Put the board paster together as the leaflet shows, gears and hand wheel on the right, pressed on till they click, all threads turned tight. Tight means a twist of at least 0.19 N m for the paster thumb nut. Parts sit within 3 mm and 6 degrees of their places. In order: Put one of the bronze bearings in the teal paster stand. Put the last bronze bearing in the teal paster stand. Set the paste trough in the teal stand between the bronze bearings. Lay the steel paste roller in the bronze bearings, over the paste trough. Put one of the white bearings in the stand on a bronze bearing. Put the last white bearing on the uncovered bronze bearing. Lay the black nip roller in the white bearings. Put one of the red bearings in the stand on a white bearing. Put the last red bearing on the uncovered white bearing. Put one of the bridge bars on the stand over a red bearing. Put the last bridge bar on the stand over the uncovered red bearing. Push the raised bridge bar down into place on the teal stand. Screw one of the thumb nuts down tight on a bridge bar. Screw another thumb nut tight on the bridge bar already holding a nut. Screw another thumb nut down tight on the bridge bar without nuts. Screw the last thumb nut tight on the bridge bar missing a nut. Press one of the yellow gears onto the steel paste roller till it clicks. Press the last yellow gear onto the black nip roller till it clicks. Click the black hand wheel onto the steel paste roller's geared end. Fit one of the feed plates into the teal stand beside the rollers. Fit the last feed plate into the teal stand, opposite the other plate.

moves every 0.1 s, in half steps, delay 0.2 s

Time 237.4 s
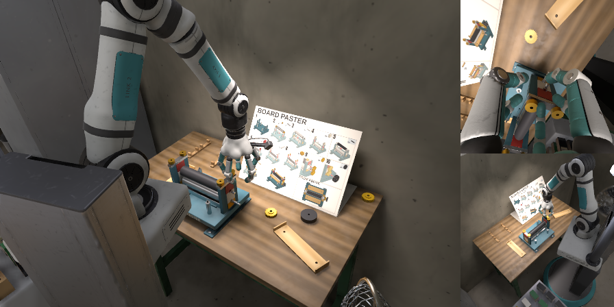C534 R493664461500600500407500464059t500463646i535489647m522530646r485534646l465489646e452519418

Rr494497500
R497498506r499492499
R496500516r502492499
R502500518r503492498
R512498518r501491498
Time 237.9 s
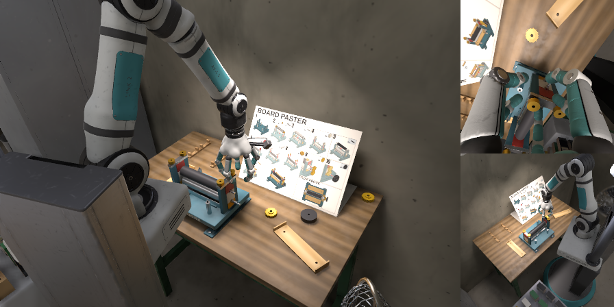C534 R493664463500600500407500464062t500463646i535489647m522530646r478536648l465489646e452520419

R523498513r501490498
R532498506r502488498
R531500494r505486497
R528500483r509488497
R521498476r508491497
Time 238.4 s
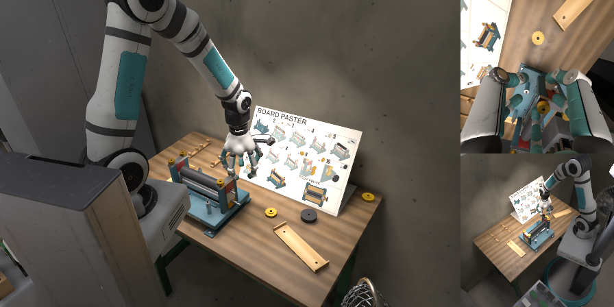C534 R498664466500600500407500464061t500463646i535489647m522530646r472530647l465489646e455521420

R509498475
R497500475r505502500
R488500481r500507501
R480500486r498509502
R473500493r497510503
